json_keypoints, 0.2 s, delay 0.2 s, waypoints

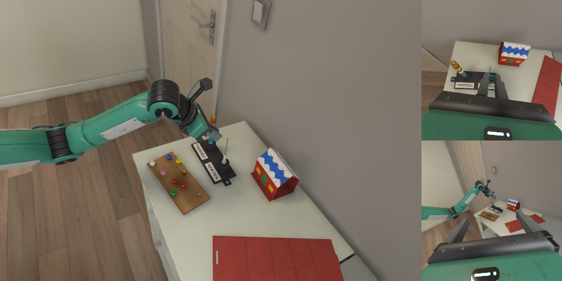R 447 -106 382, 45 88 -16, 89 -45 4, 110. L 731 405 192, 68 9 -73, 14 -99 0, 14. Base. Camera 557 -127 737, 20 67 -72, 97 -22 7
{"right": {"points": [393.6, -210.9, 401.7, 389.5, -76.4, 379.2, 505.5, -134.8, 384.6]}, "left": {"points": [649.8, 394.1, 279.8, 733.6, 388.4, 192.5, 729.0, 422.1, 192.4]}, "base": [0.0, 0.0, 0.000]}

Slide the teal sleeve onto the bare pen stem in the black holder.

{"right": {"points": [393.1, -210.6, 401.8, 389.0, -76.0, 379.3, 505.0, -134.4, 384.9]}, "left": {"points": [654.9, 400.6, 283.6, 737.9, 402.0, 196.4, 735.1, 421.8, 196.3]}, "base": [-0.3, -0.8, 0.000]}
